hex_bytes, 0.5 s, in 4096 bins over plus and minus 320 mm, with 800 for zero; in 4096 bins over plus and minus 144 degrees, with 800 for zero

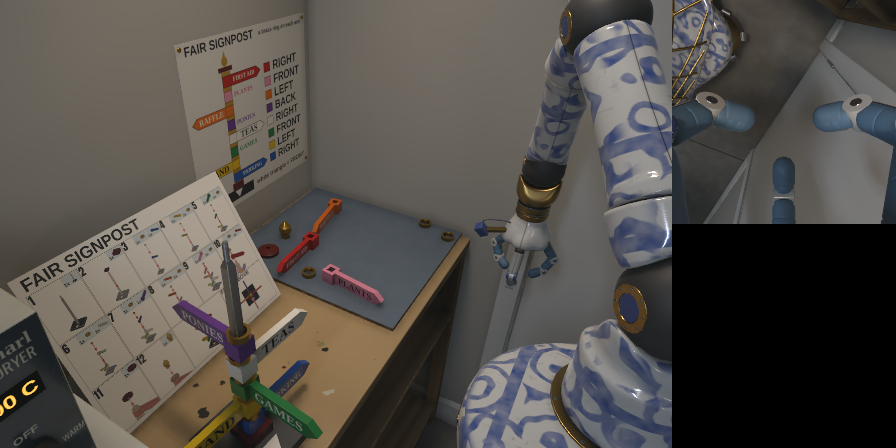R 375 636 788, 0 100 0, 52 0 85, 47, tips 0 -31 133, 27 16 132, -27 16 133. Base. Camera 715, 0 54 84, 100 -1 0

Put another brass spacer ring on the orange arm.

800800800800800800AC58008008008008008008008008009AD6D87FD
